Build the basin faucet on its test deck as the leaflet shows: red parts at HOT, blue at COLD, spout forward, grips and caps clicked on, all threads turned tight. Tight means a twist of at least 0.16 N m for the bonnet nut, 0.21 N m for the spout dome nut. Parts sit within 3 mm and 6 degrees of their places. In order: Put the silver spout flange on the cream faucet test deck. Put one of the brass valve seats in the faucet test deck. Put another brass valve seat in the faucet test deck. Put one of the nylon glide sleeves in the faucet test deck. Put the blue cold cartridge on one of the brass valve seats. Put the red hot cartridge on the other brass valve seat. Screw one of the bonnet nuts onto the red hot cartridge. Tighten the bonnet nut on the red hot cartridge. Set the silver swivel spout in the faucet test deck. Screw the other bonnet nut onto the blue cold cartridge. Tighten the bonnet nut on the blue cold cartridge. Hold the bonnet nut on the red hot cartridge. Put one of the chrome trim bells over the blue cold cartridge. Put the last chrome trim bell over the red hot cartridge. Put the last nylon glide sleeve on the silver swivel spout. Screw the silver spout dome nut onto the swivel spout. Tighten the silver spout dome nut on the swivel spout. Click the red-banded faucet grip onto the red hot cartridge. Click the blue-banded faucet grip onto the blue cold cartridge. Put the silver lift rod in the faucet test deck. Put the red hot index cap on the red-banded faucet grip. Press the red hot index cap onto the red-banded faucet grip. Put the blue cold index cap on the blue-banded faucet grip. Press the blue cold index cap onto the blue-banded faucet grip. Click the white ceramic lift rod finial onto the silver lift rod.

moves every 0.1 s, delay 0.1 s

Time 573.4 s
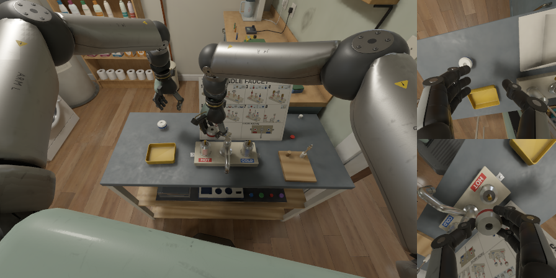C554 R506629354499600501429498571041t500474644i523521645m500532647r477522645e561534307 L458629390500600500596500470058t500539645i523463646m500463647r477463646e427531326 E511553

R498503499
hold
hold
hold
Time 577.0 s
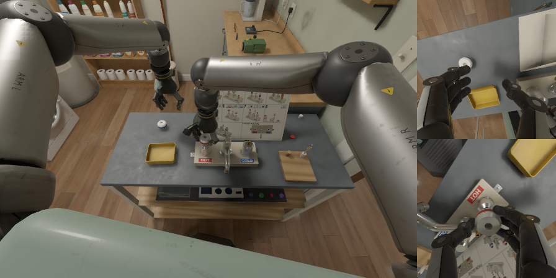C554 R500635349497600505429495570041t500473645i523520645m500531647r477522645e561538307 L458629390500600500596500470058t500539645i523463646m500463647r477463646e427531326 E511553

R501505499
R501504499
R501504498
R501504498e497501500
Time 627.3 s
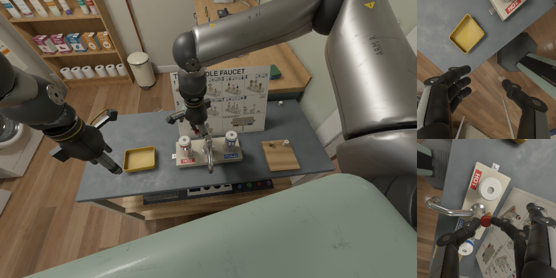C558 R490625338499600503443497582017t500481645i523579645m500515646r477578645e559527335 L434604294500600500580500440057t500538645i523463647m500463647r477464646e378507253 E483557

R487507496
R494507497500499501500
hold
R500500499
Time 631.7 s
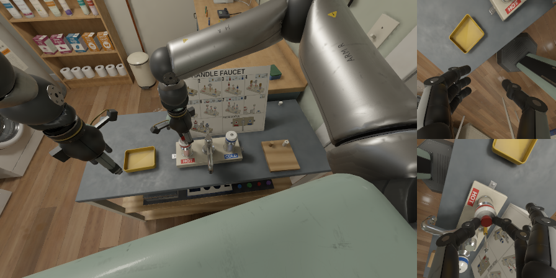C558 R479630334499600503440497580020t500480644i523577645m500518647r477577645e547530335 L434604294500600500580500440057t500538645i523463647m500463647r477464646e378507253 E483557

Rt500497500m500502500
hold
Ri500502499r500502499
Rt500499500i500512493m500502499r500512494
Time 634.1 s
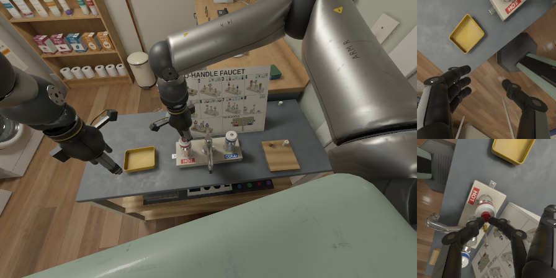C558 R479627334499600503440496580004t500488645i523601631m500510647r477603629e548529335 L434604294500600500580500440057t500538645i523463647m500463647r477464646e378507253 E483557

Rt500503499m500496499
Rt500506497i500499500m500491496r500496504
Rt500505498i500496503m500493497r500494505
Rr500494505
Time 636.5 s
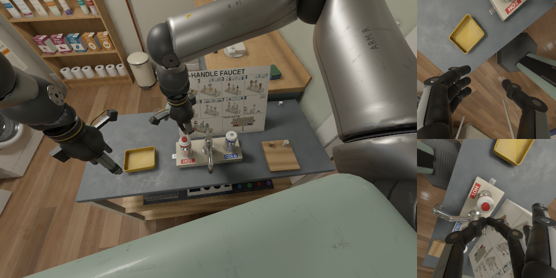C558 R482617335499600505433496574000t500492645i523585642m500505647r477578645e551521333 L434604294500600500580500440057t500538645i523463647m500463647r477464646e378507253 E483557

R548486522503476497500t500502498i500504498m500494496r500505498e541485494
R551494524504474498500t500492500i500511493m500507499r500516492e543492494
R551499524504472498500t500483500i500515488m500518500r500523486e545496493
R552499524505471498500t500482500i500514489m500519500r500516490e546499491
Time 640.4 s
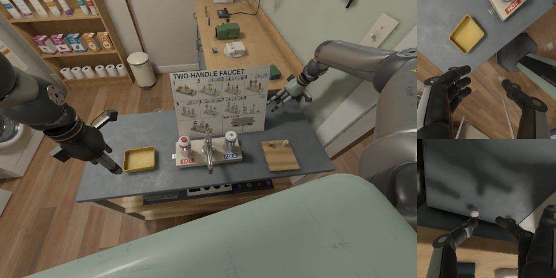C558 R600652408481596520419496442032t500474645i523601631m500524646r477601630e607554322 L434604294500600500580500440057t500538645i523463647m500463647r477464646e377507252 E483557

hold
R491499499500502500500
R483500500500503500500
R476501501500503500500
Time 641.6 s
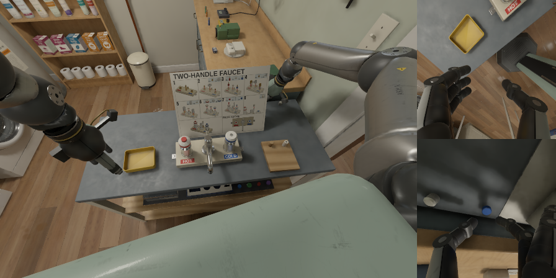C558 R577655410484596522412496453032t500474645i523601631m500524646r477601630e602555326 L434604294500600500580500440057t500538645i523463647m500463647r477464646e377507252 E483557

R498499498
hold
hold
hold
hold
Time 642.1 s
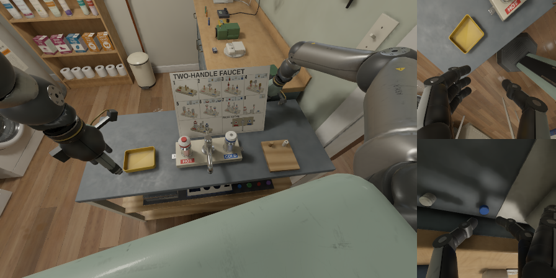C558 R576655410484596522411496454032t500474645i523601631m500524646r477601630e601556326 L434604294500600500580500440057t500538645i523463647m500463647r477464646e377507252 E483557

R500505498
R501510498501501500500
R501513498
R500512499
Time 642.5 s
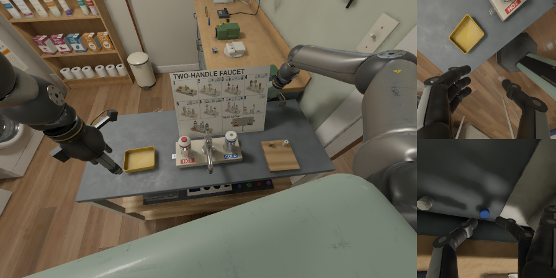C558 R577658410484596523411496454032t500474645i523601631m500524646r477601630e601557326 L434604294500600500580500440057t500538645i523463647m500463647r477464646e377507252 E483557

R499510498
R500506499
hold
hold
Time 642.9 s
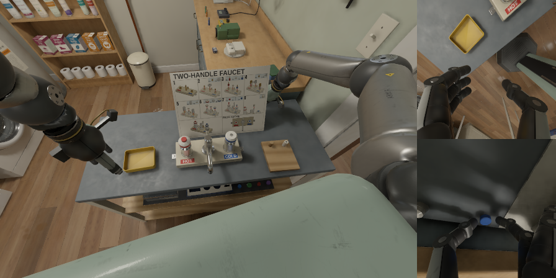C558 R577662410484596523411496454032t500474645i523601631m500524646r477601630e600560326 L434604294500600500580500440057t500538645i523463647m500463647r477464646e377507252 E483557

Rt500501500i500502498m500499500
Rt500505500m500496500
Rm500492500
Rm500496500
Rt500505500m500496500
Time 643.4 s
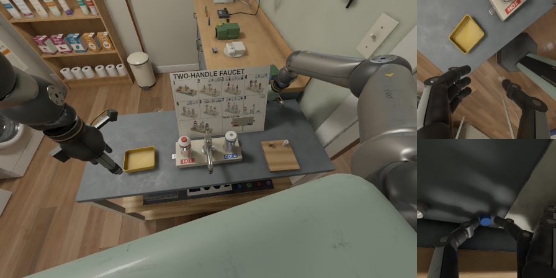C558 R577662410484596523411496454024t500478645i523600631m500520646r477601630e600560326 L434604294500600500580500440057t500538645i523463647m500463647r477464646e377507252 E483557

Rm500496500
Rt500504500
Rt500502499i500502498m500497499r500501499
Rt500505498i500499500m500492497r500499501
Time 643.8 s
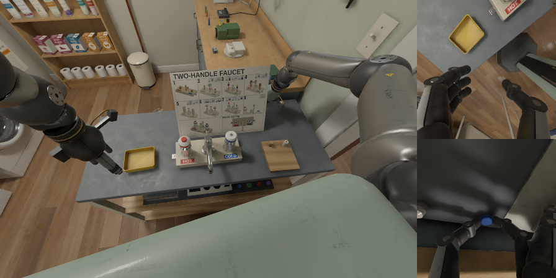C558 R577662410484596523411496454019t500481645i523600631m500518647r477601630e600560326 L434604294500600500580500440057t500538645i523463647m500463647r477464646e377507252 E483557

Rt500506498i500496504m500489496r500495504
Rt500506498i500494505m500490496r500492506
Rt500507498i500494504m500489497r500493506
Ri500494504r500493505
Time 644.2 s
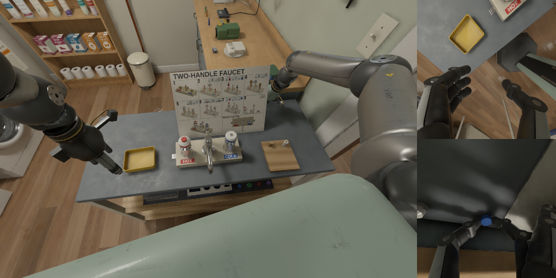C558 R577662410484596523411496454017t500481645i523595636m500516646r477595635e600560326 L434604294500600500580500440057t500538645i523463647m500463647r477464646e377507252 E483557

Ri500495503r500493504
Ri500493504m500490496r500494504
Ri500493504r500494504
R500493499i500493504r500493504e498495501
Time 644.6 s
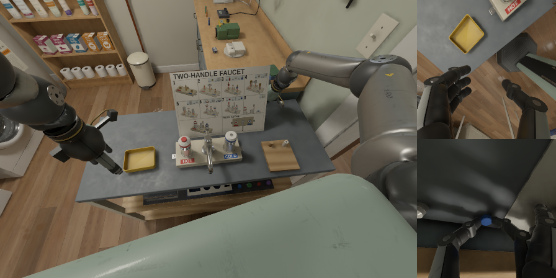C558 R577662410484596523411496454017t500482645i523587640m500516646r477588640e600560326 L434604294500600500580500440057t500538645i523463647m500463647r477464646e377507252 E483557

R501487498i500494503r500496502e501491500
R509480498
R520478498i500496502r500498501
R535481498
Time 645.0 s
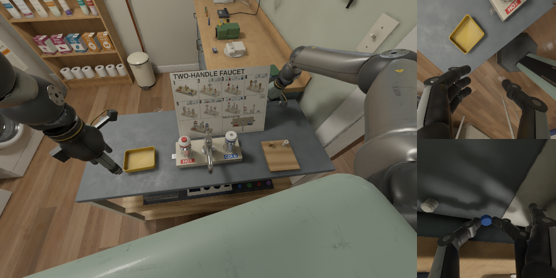C558 R580657410484596523411497454017t500481645i523581644m500516646r477583643e602556325 L434604294500600500580500440057t500538645i523463647m500463647r477464646e377507252 E483557

R547485495
R549485488500499500500
R543483478
R523479464500497500500
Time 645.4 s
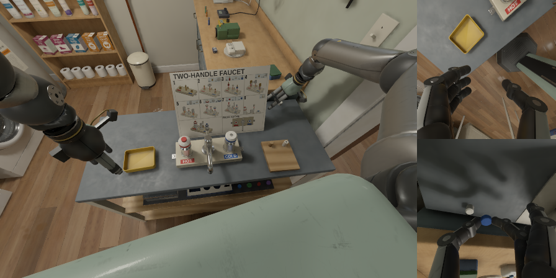C558 R599650406484596523411496454017t500481645i523579645m500516646r477581644e610553320 L434604294500600500580500440057t500538645i523463647m500463647r477464646e377507252 E483557

R504476454500494500500
R490475450500493500500
R484477449500492500500
R482478450500491500500
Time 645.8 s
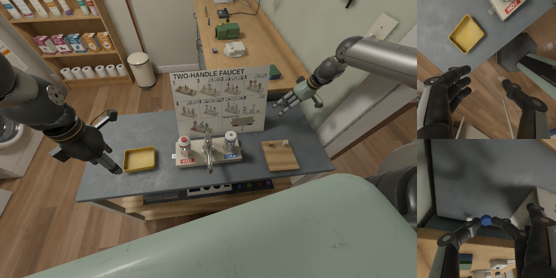C558 R600640388482596522416497446017t500481645i523579645m500516646r477581644e626549304 L433604294500600500580500440057t500538645i523463647m500463647r477464646e377507253 E483557

R482478451499491500500
R481478451499491500500
R478479451499491500500
R472480453499490500500
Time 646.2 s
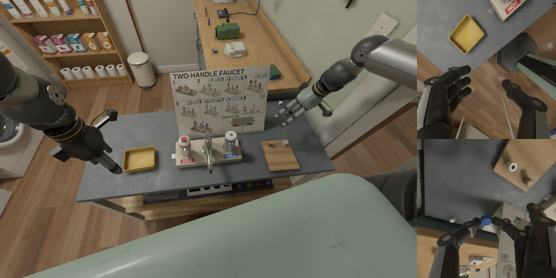C558 R592632366480596520423497436017t500481645i523579645m500516646r477581644e636549288 L433604294500600500580500440057t500538645i523463647m500463647r477464646e377507253 E483557

R466482458499490500500
R459485465499489500500
R452489472499489501500
R447493479499490501500
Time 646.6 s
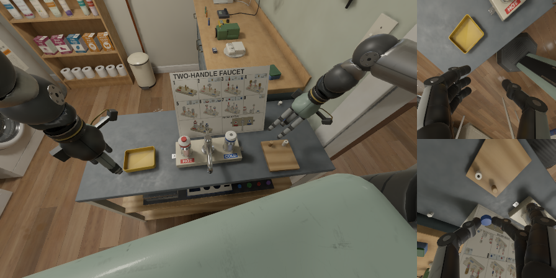C558 R577625350478596516434498425017t500481645i523579645m500516646r477581644e639550281 L433604295500600500580500440057t500538645i523463647m500463647r477464646e377507253 E483557

R445495485499490500500e485489532
R443498490500490500500e479485540
R443498493500490501500e474483542
R446499493500491501500
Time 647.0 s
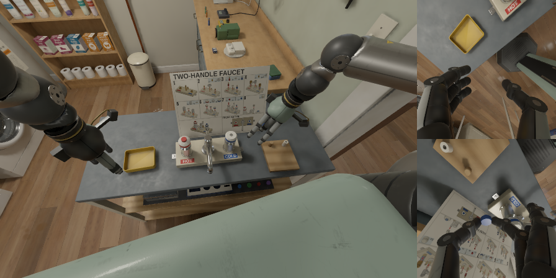C558 R553624345475596513446497416017t500481645i523579645m500516646r477581644e633546294 L433604295500600500580500440057t500538645i523463647m500463647r477464646e377507253 E483557

R449499493500492500500
R454501493500492500500
R460503494500493501500
R469505496500494501500
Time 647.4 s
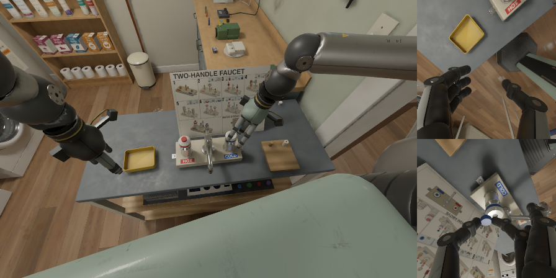C558 R532624342474596509457497410017t500481645i523579645m500516646r477581644e620540311 L434604294500600500580500440057t500538645i523463647m500463647r477464646e378507253 E483557

R478507497500495501500
R487508498
R495508498
R500504498500500500500
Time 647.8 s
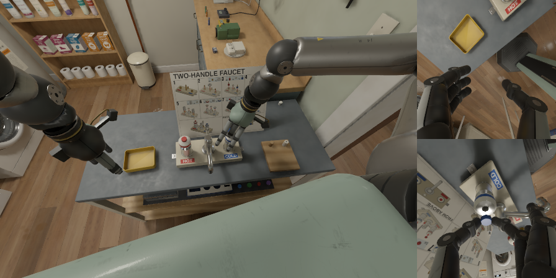C558 R524627341473596508462497408017t500481645i523579645m500516646r477581644e613540318 L434604294500600500580500440057t500538645i523463647m500463647r477464646e378507253 E483557

hold
hold
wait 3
R500500500
hold
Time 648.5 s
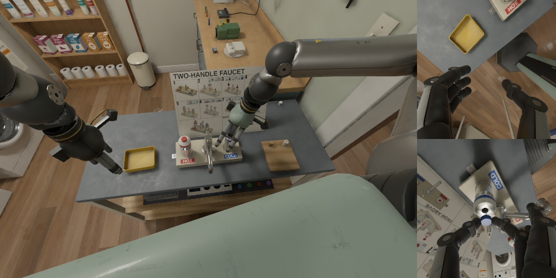C558 R524628341473596508462497408017t500481645i523579645m500516646r477581644e612541318 L434604294500600500580500440057t500538645i523463647m500463647r477464646e377507253 E483557

R500500499
hold
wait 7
R502499498
R504499497
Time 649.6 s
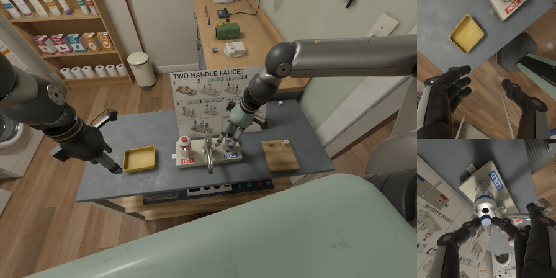C558 R524629341473596508462497408017t500481645i523579645m500516646r477581644e612541318 L434604294500600500580500440057t500538645i523463647m500463647r477464646e377507253 E483557

R505499497
R505500497499500500500
R504501497
R503503498
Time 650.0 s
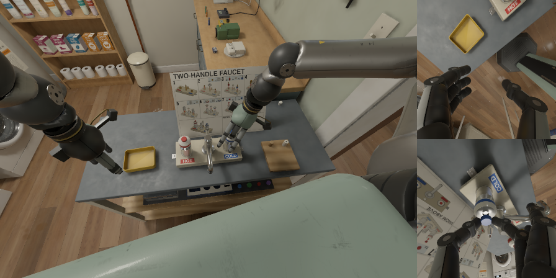C558 R526629340473596507462496408017t500481645i523579645m500516646r477581644e614541317 L434604294500600500580500440057t500538645i523463647m500463647r477464646e377507253 E483557

R501504499
R500504499
R500504499
R500504498
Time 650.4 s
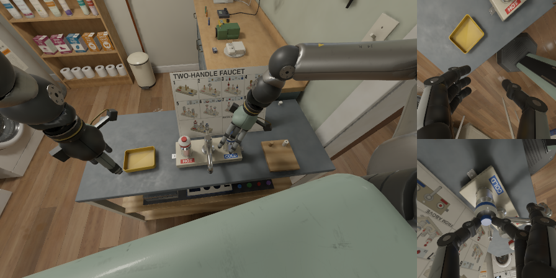C558 R526630340473596507462496408017t500481645i523579645m500516646r477581644e614542317 L434604294500600500580500440057t500538645i523463647m500463647r477464646e377507253 E483557

R500499499
hold
hold
hold
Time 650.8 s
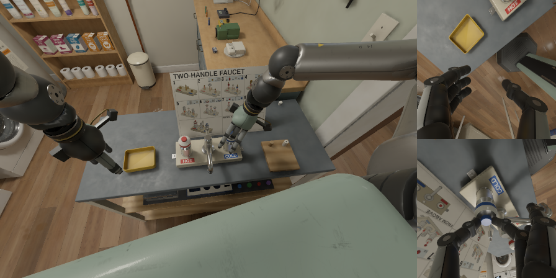C558 R526630340473596507462496408017t500481645i523579645m500516646r477581644e614542317 L434604294500600500580500440057t500538645i523463647m500463647r477464646e377507253 E483557

R500499498
hold
Rt500505498i500499500m500494498r500499500
Rt500501500i500499500m500498500r500499500
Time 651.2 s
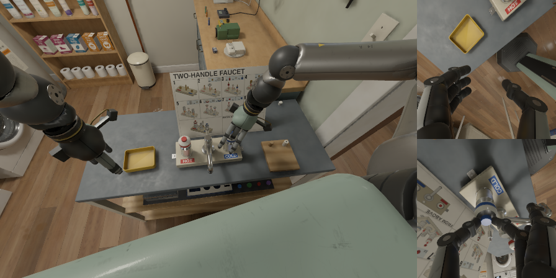C558 R526630340473596507462496408017t500481645i523579645m500516646r477581644e614542317 L434604294500600500580500440057t500538645i523463647m500463647r477464646e377507253 E483557

Rt500499500i500501500m500501500r500501500
Ri500501500r500501500
Rt500499500m500501500
Rt500499500
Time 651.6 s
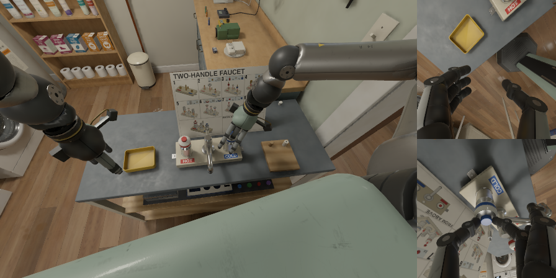C558 R526630340473596507462496408020t500480645i523579645m500518646r477581644e615542317 L434604294500600500580500440057t500538645i523463647m500463647r477464646e377507253 E483557

Rt500497500m500502500
hold
Rt500498500
Ri500510495m500502500r500509495
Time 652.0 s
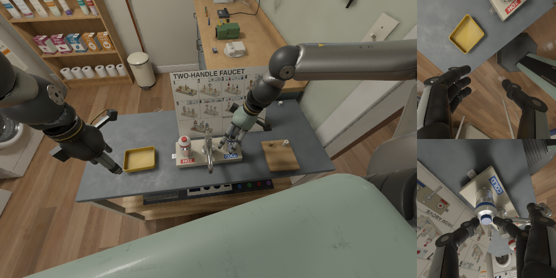C558 R526630340473596507462496408024t500478645i523579645m500519646r477581644e615542317 L434604294500600500580500440057t500538645i523463647m500463647r477464646e377507253 E483557

Ri500516490r500512493
Ri500516489r500512493
R500498499i500510493r500508494
R499495498i500510492r500505496
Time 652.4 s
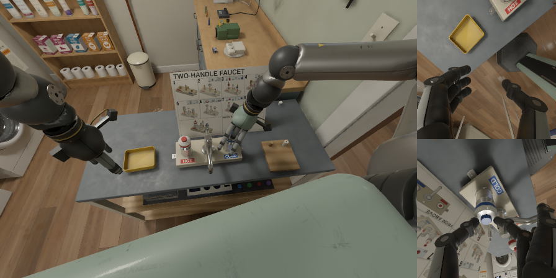C558 R526630340473596507462496408026t500477645i523594636m500521646r477593638e615542317 L434604294500600500580500440057t500538645i523463647m500463647r477464646e377507253 E483557

R499493498r500505496
R499492498i500504496r500511491
R499492498i500504496
Ri500503498
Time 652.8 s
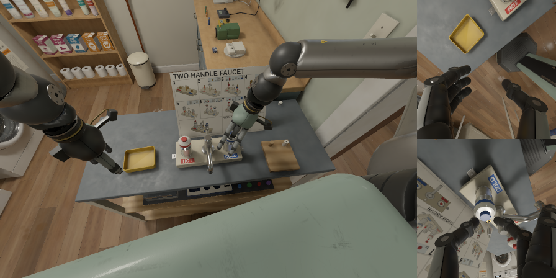C558 R526628340473596507462496408026t500477645i523599633m500521646r477598634e615541317 L434604294500600500580500440057t500538645i523463647m500463647r477464646e377507253 E483557

Rr500503497
R500499499t500501500i500504497
Rt500505500m500496500
hold
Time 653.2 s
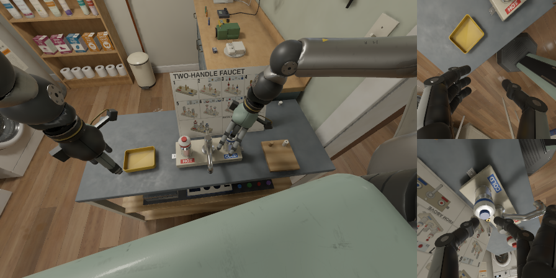C558 R526627340473596507462496408026t500478645i523602630m500521646r477602629e615541316 L434604294500600500580500440057t500538645i523463647m500463647r477464646e377507253 E483557

Rt500505500m500495500
Rt500505500m500495500
Rt500505500m500495500
Rt500505500m500495500
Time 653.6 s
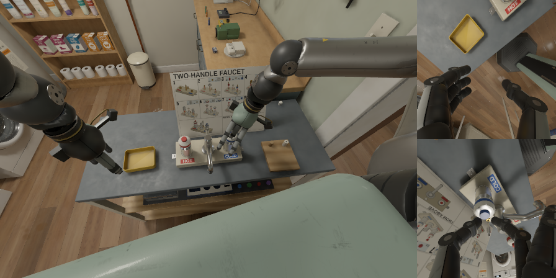C558 R526627340473596507462496408014t500483645i523601631m500515646r477603629e615541316 L434604294500600500580500440057t500538645i523463647m500463647r477464646e377507253 E483557

Rt500505500m500495500
Rt500505500m500495500
Rt500505500m500495500
Rt500505500m500495500
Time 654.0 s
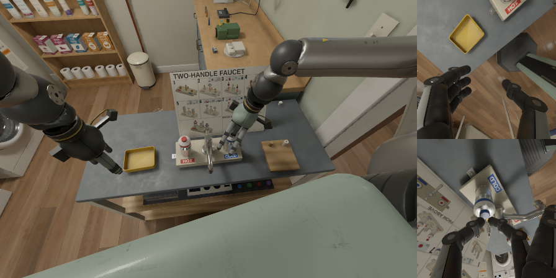C558 R526627340473596507462496408003t500489645i523601631m500510647r477603629e615541316 L434604294500600500580500440057t500538645i523463647m500463647r477464646e377507253 E483557

Rt500505500m500495500
Rt500503499i500501499m500496499r500499501
Rt500506497i500498501m500491496r500495504
Rt500504498i500495504m500494497r500494505
Rr500494505
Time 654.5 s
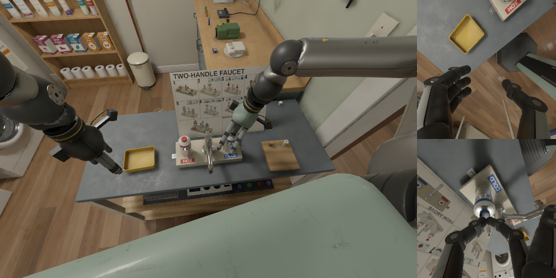C558 R526627340473596507462496408000t500492645i523600632m500506647r477601630e615541316 L434604294500600500580500440057t500538645i523463647m500463647r477464646e377507253 E483557

Rr500494505
Rr500494504
R500501499r500495503
R500502499m500495498r500497502
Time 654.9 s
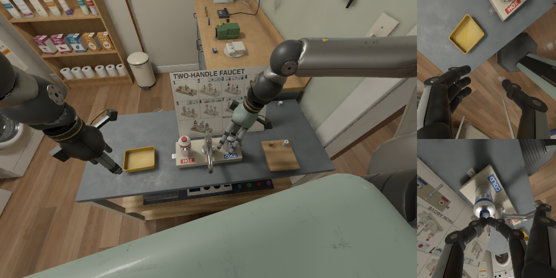C558 R526627340473596507462496408000t500493645i523593637m500506647r477594636e615541316 L434604294500600500580500440057t500538645i523463647m500463647r477464646e377507253 E483557

R500503499r500499501
R500504499t500503499
R500505498t500504498m500492497
R500506498t500506497i500501500m500490495r500495503
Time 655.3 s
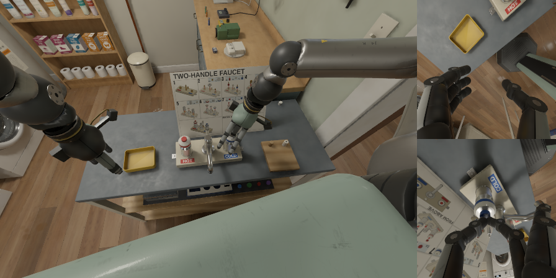C558 R526628340473596507462496408000t500493644i523593637m500507647r477591638e615541317 L434604294500600500580500440057t500538645i523463647m500463647r477464646e377507253 E483557

R500499499500500500500i500499501r500494504
Rt500505498i500498502r500493504
Rt500506498i500497502m500489496r500494503
Ri500497502
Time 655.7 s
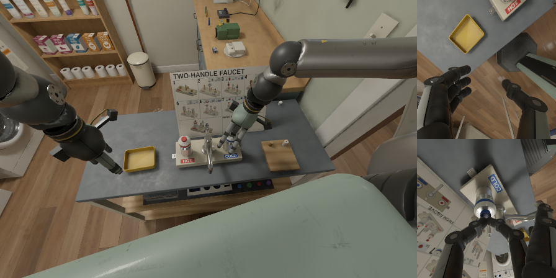C558 R526628340473596507462496408000t500493644i523592638m500506646r477586641e615542317 L434604294500600500580500440057t500538645i523463647m500463647r477464646e377507253 E483557

Ri500497502r500495502
Ri500497502r500495502
Ri500497502
R500494498499500499500t500503499i500499500m500495498r500499500
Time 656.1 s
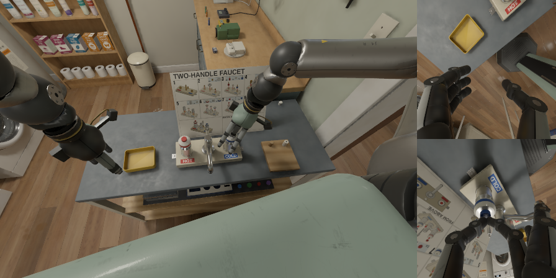C558 R526628340473596507462496408000t500493645i523589640m500506647r477580644e615542317 L434604294500600500580500440057t500538645i523463647m500463647r477464646e377507253 E483557

R500486499i500502498r500505498
R507484506499500497500t500502499i500504497m500496498r500509496
R517487515498500493500i500502498
R524494523498500490500t500499499i500503498m500500498r500508495
